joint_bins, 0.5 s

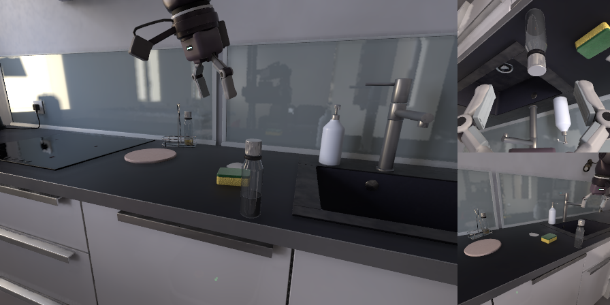R joints 23 24 7 -5 -70 14, 572 -242 1167, 28 -21 -94, 59 80 0, 70. Torso joints 850. Camera 212 -385 1174, 92 31 -26, 32 -95 2

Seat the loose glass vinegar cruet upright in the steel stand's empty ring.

128 128 128 128 128 128 254 88
